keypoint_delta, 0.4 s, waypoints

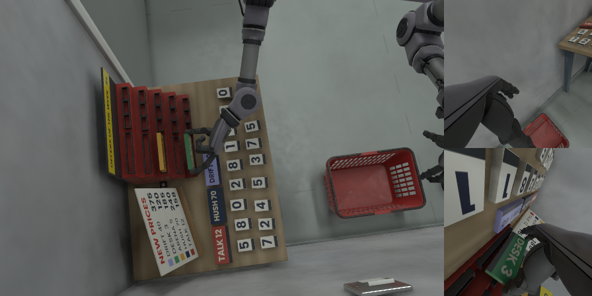R -99 1030 236, -96 26 -10, 14 12 -98, 96, tips 14 0 125, 28 128 112, 5 121 122, -11 33 67, -26 32 63. L 549 915 186, -6 98 18, 3 -18 98, 96, tips 15 12 123, 26 -105 124, 5 -106 125, -16 -106 122, -40 -102 103. Base. Camera 1101, 0 98 22, 100 0 0

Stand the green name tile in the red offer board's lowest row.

R501505497502499499496497507t500511501i500500500m500490503r500500500l500500500 L500500500
